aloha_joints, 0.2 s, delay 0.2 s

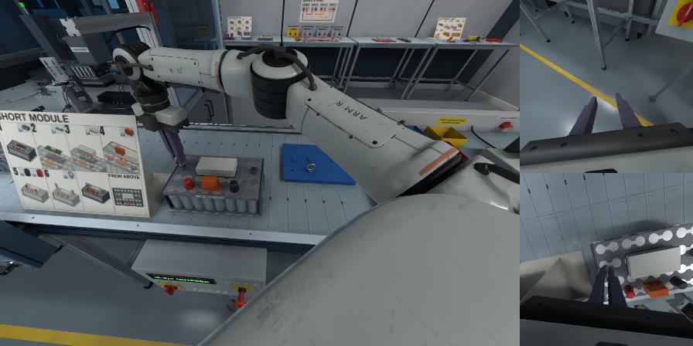R joints 100 5 -102 41 -75 91 96, 612 -88 983, 0 0 -100, -87 -49 0, 8. L joints -38 55 -35 101 125 31 -70, 234 359 585, 64 0 -77, 0 -100 0, 44. Torso joints 359. Base. Head -36 45. Camera 136 -48 1330, 57 -42 -71, -59 -81 0
[-0.659, 0.967, -0.619, 1.771, 2.179, 0.544, -1.219, 0.34, 1.748, 0.080, -1.775, 0.717, -1.315, 1.580, 1.676, 0.06, 0.359, 0.000, 0.000, 0.000, -0.630, 0.785]

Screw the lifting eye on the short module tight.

[-0.659, 0.967, -0.619, 1.771, 2.180, 0.544, -1.220, 0.34, 1.730, 0.082, -1.729, 0.714, -1.358, 1.597, 0.746, 0.36, 0.359, 0.000, 0.000, 0.000, -0.629, 0.785]
